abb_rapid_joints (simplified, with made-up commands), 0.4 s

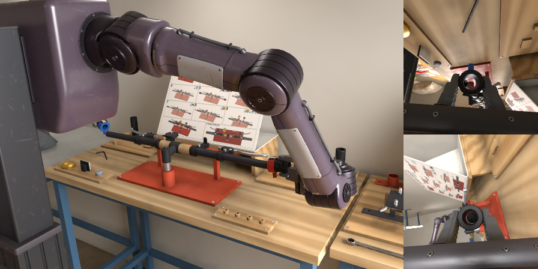R joints 27 79 -90 68 58 64 3, 431 -422 119, 51 84 -19, -14 -13 -98, 36. L joints 91 66 -113 73 -69 49 -12, 473 355 138, -12 -66 -74, 95 -30 11, 36. Torso joints 811. Base. Camera -479 -784 545, 78 54 -32, 55 -83 -5
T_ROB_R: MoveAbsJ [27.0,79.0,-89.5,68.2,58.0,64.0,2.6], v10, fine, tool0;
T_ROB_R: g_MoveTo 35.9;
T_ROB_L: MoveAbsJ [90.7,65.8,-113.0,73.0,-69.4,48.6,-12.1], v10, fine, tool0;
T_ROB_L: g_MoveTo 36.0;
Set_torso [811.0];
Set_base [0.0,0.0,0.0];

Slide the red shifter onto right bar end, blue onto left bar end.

T_ROB_R: MoveAbsJ [27.1,78.9,-89.5,68.1,57.9,64.0,2.7], v10, fine, tool0;
T_ROB_R: g_MoveTo 26.5;
T_ROB_L: MoveAbsJ [75.6,76.6,-100.7,84.5,-55.4,49.0,11.1], v200, fine, tool0;
T_ROB_L: g_MoveTo 0.0;
Set_base [0.1,-0.1,0.0];
